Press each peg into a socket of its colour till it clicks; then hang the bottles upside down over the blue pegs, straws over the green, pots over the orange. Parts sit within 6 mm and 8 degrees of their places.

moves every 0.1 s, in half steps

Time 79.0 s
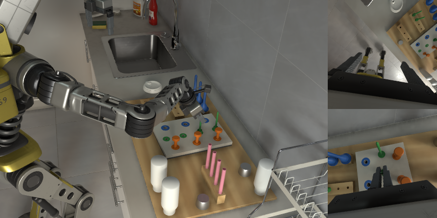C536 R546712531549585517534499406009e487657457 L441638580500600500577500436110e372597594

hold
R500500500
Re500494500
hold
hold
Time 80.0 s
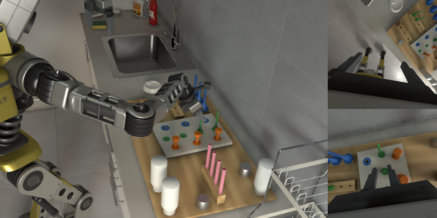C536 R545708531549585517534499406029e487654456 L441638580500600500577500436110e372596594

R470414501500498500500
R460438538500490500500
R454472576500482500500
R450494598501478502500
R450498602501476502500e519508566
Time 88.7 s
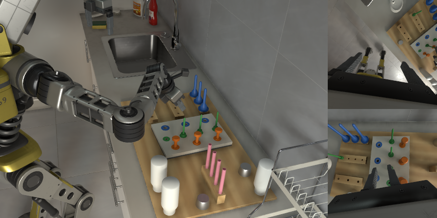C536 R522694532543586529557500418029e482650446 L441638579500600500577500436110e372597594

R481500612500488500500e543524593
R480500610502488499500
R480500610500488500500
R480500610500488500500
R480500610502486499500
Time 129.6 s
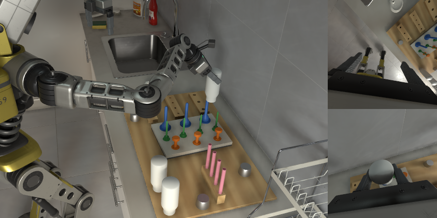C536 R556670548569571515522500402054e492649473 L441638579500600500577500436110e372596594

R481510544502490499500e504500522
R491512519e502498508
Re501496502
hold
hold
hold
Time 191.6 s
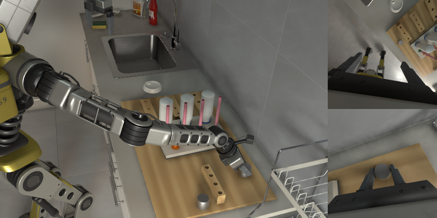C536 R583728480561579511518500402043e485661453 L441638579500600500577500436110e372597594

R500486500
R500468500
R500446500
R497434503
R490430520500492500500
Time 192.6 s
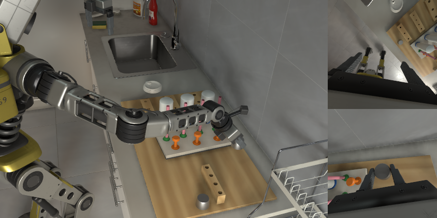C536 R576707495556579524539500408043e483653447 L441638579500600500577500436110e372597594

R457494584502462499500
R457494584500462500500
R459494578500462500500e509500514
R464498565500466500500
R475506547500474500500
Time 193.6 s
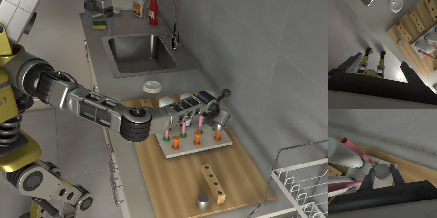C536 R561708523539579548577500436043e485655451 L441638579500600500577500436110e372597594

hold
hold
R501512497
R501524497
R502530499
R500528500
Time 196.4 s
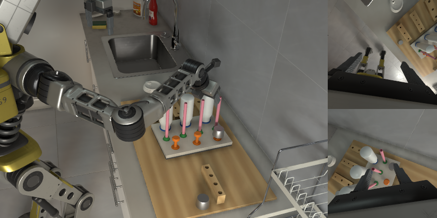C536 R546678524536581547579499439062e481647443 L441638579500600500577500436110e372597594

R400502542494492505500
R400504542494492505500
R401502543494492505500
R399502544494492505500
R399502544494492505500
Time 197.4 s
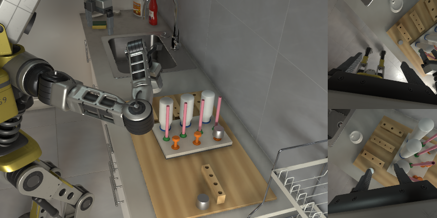C536 R495679546524588541587499451062e487651456 L441638579500600500577500436110e372596594

R404508540493492503500
R421536534493494503500
R441568525495494504500
R468592512497496503500
R488602503
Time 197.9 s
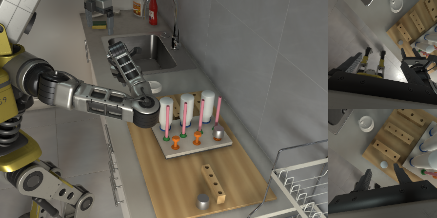C536 R474689555519591537590500456062e491658470 L441638580500600500577500436110e372596594

R500604500
R502600499500498500500e492524484
R502580499
R499554498
R499526498
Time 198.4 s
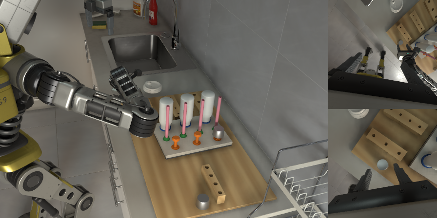C536 R474714555518591537590499457062e489665467 L441638580500600500577500436110e372597594

R500508500
R500500500498500501500
R500500500
hold
R501502502
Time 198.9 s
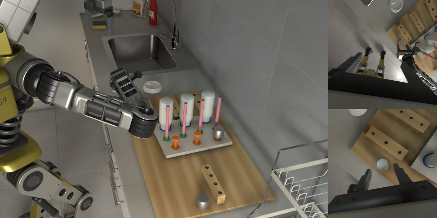C536 R473716555518592536590500457062e489665467 L441638579500600500577500436110e372597594

R503514505
R503528507
R505540511
R507544515
R506542513
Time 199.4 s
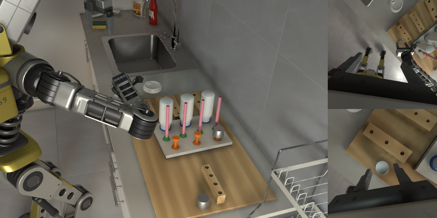C536 R475724557518592536590500457062e488669469 L441638579500600500577500436110e372597594

R504532509
R503518505
hold
R500502500
R500500500500500500478
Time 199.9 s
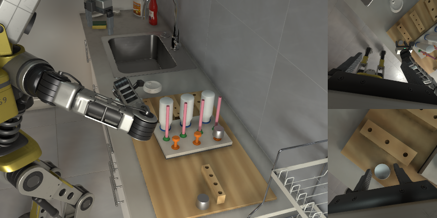C536 R475728559518591536590500457062e488671470 L441638579500600500577500436110e372597594

hold
hold
hold
hold
R500500500502500499496
hold
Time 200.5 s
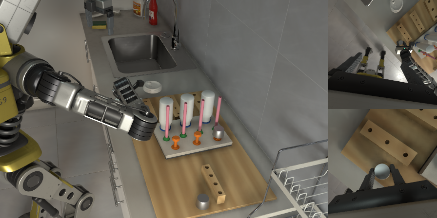C536 R475728559518591537590500457043e488671470 L441638579500600500577500436110e372597594

hold
hold
R499486498
R499468498
R500448500
R501432502
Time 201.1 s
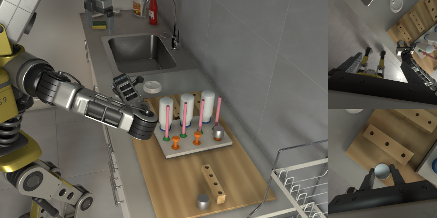C536 R475724558518591537590500457043e488669470 L441638579500600500577500436110e372597594

R501414502
R500400500
R500394500e511458510
R500392500
R502392499
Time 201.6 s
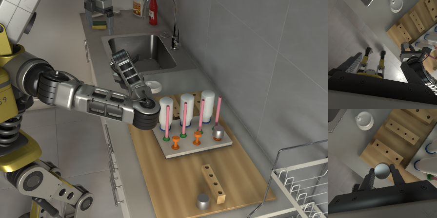C536 R475695559518591537590500457043e491659472 L441638579500600500577500436110e372596594

R506398495
R531418481
R558444464
R578472449501502502500
R586490443
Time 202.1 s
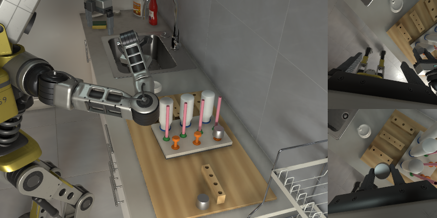C536 R486676551517591537590500457043e490652465 L441638579500600500577500436110e372596594

R590500441500502500500
R592500442499502498500
R592500442499502498500
R590500441
R590502441500502500500
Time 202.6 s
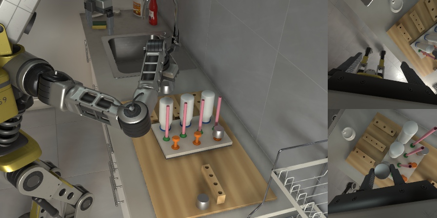C536 R508676537518591537590500455043e484649448 L441638579500600500577500436110e372596594

R590500441500504500500
R590500441
R588502442499502498500
R585518445
R573538453499502498500
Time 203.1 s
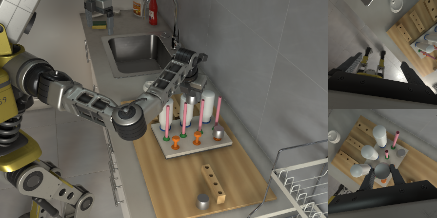C536 R532677521519591536589500454043e481647444 L441638579500600500577500436110e372596594

R546568470
R518594487
R504604498
R500600500
R498580501
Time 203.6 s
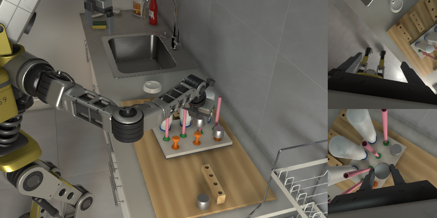C536 R540701515520591536588500453043e480649443 L441638579500600500577500436110e372596594

R498554501
R498528501
R500508500
hold
hold
hold
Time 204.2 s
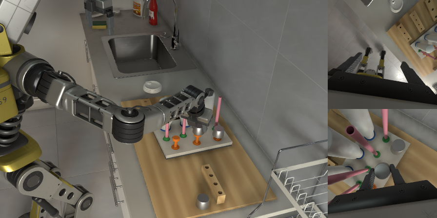C536 R540709515520591536588500453043e480649443 L441638579500600500577500436110e372596594

R499510498
R497524499
R497530499
R500528500
R500526500
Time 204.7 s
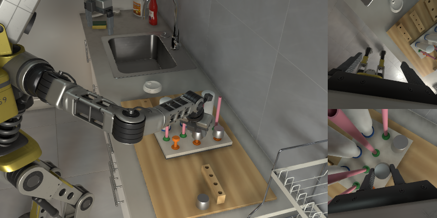C536 R540715515519591536588500453043e481650443 L441638579500600500577500436110e372596594

R500524500
hold
R500504500
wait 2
R500500500500500500519
hold
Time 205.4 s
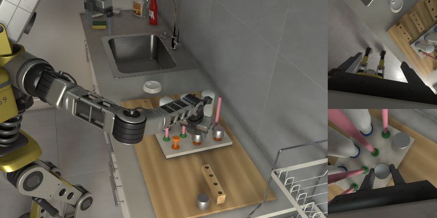C536 R540718515520591536588500453055e481651444 L441638579500600500577500436110e372596594

hold
hold
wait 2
R497482493
R493460481
R491444456500502500500
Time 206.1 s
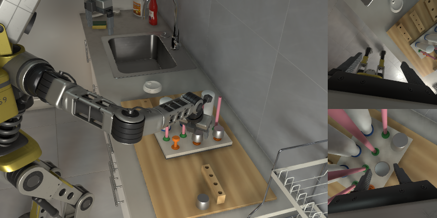C536 R539715514520591536588500453062e480649442 L441638580500600500577500436110e372596594

R490440434502504499500
R491452414504514498500e452456443
R493468404504524498500
R497484398505528497500
R498494395503526497500
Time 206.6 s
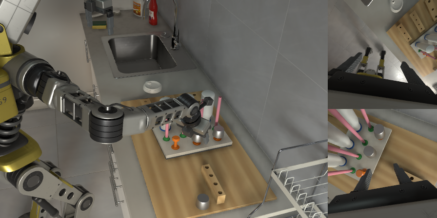C536 R537703490527590535580500440062e466637428 L441638579500600500577500436110e372597594

R500498394503524497500
R501500396503522497500
R500500394503524497500
R500502394503524497500
R500506394505526496500e456498476
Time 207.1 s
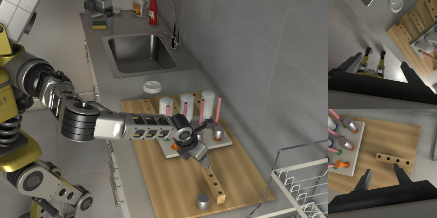C536 R536702465536588531566499425062e453630420 L441638579500600500577500436110e372596594

R501516398505528496500e462506480
R499538412504524498500e478516486
R498554428502516499500
R500554456499510498500
R501546482499506498500
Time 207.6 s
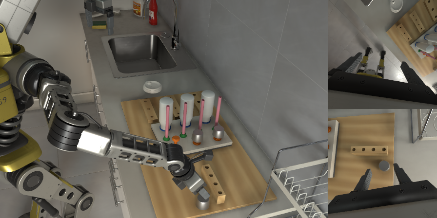C536 R536713441545586525549500413062e447634417 L441638579500600500577500436110e372596594

R501526497
hold
R500502500
hold
R501502502
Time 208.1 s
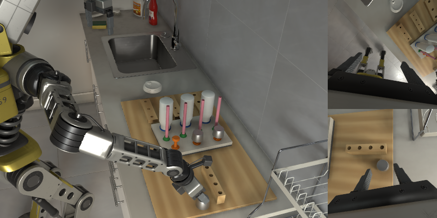C536 R536716440545586525548500412062e448635417 L441638579500600500577500436110e372596594

R503512503
R510526507
R515538509
R518544510
R517540508
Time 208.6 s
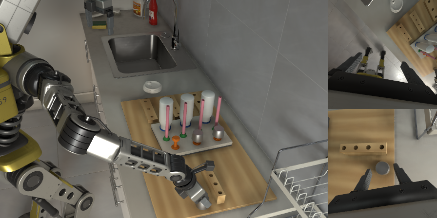C536 R539724442545586525548500412062e453639419 L441638579500600500577500436110e372596594

R512532508
R507518506
hold
hold
R499498498500500500478
hold
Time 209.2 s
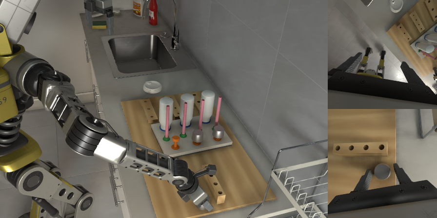C536 R541728443545586525548500412062e456641420 L441638579500600500577500436110e372596594

hold
hold
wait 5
R500500500500500500496
hold
hold
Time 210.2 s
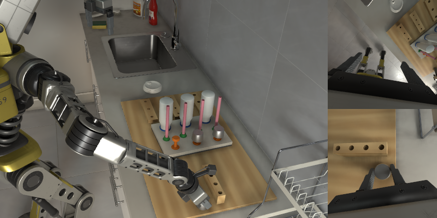C536 R541728443545586525548500412044e456641420 L441638579500600500577500436110e372596594

R500486500
R500470500
R499450503
R498438510500498500500
R488440536501490502500e479480492
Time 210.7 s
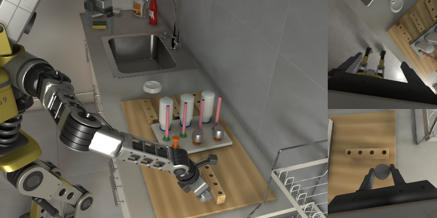C536 R540717445545586525549500413044e453636419 L441638579500600500577500436110e372596594

R477448566501478502500
R471466586500472500500
R466482597500468500500
R464490604502468499500
R464490604502468499500
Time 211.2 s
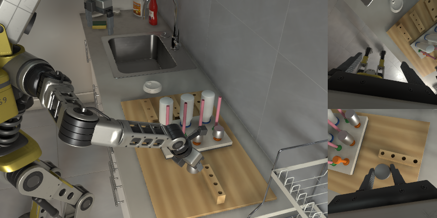C536 R533710467537586535569500427043e452633419 L441638579500600500577500436110e372597594

R464490603500468500500
R463490601500466500500e526514512
R465490600501466502500e528518513
R465488600503468501500e533518518
R467492595500468500500
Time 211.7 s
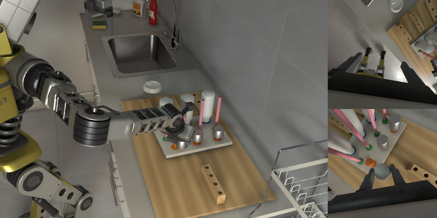C536 R522707497523586546589500454043e460636423 L441638579500600500577500436110e372597594

R469494585500470500500
R477506561500476500500
R485514535502482499500
R494512516502490499500
hold
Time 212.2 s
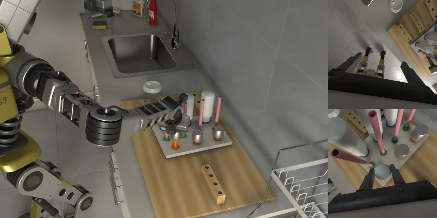C536 R518708508516585550595500470043e466639428 L441638579500600500577500436110e372597594

hold
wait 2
R500512500
R500524500
R500530500
R500528500
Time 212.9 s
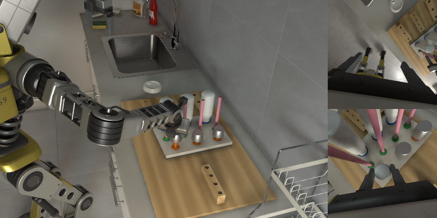C536 R518712508516585550595500470043e467640429 L441638579500600500577500436110e372597594

R500526500
R500524500
R499516498
hold
hold
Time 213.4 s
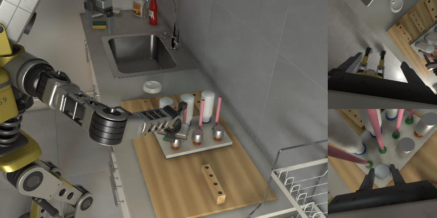C536 R518717508516585550595500470044e469640430 L441638579500600500577500436110e372597594

R500502500498500501519
hold
hold
R500498500
hold
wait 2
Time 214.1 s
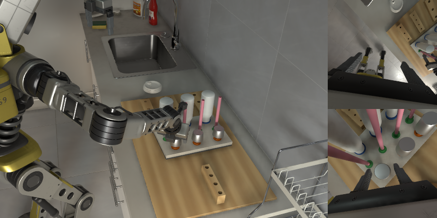C536 R518717508516586549595500470063e469640430 L441638579500600500577500436110e372597594

R496482486
R490462469500500500510
R487438453
R483420444500500500516e440476460
R481412440e432480458
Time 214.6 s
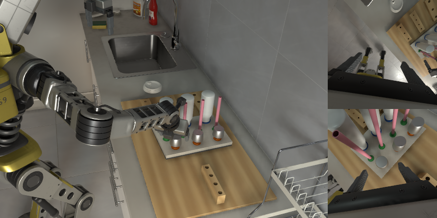C536 R515705499516586549595500470089e459635423 L441638579500600500577500436110e372597594

R480410439501498502520
R483410440
R483416444500500500500
R486432456
R490452469
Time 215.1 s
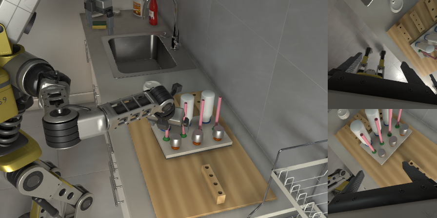C536 R510682484516586549595500470109e443631416 L441638579500600500577500436110e372596594

R497476484
hold
hold
hold
hold
